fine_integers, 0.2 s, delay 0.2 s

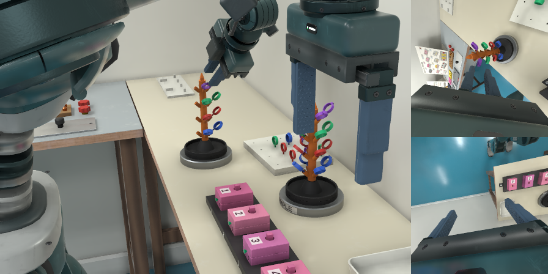R 315 -363 324, 0 0 -100, 0 100 0, 110. L 387 282 220, -23 68 -70, 6 -71 -70, 23. Base. Camera 88 -767 515, 24 90 -37, 96 -27 -5
31502,-36275,32388,-13,31413,2,11000,38741,28174,21982,-23514,-1823,2413,2279,0,0,0

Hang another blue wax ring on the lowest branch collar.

31495,-36240,32391,-16,31415,5,11000,41435,27466,21599,-25019,-4787,1056,2279,2,14,0
